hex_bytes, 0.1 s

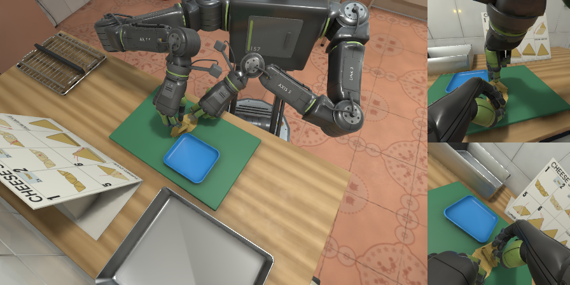R -128 566 364, 0 100 1, -51 1 -86, 3, tips 16 39 124, 24 57 125, 6 57 125, -10 40 64, -21 39 58. L -81 597 427, -58 79 18, 47 15 87, 2, tips 15 -38 123, 24 -55 124, 6 -56 124, -10 -41 61, -22 -40 55. Base. Camera 632, -3 89 45, 100 4 0

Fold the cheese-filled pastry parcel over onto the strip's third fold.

800800800800800800F498008008008008008008008008008008008008008008007E3809827800800800F97800800800800800800800800800800800800800800800800800800
